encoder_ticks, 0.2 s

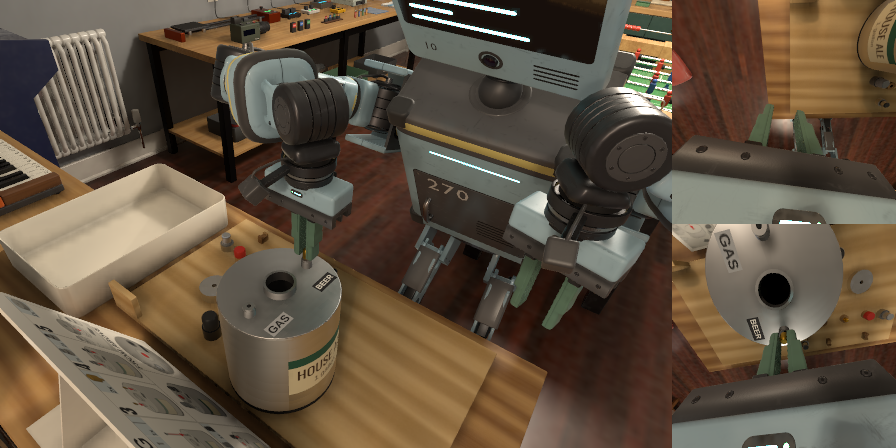R joints 141 28 -89 92 -72 99 -115, 515 -119 1028, 1 -1 -100, 1 -100 1, 10. L joints 151 39 -92 100 -65 102 -132, 476 184 1076, 0 0 -100, -27 -96 -1, 30. Torso joints 342. Base. Camera 889 169 1432, -67 -43 -61, -57 82 5
3657,2365,1033,3098,1225,3180,741,10,3762,2490,1004,3186,1312,3211,543,30,342,0,0,2048

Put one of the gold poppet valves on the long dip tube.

3653,2367,1031,3102,1221,3176,742,0,3763,2490,1004,3185,1312,3211,543,30,342,0,0,2048
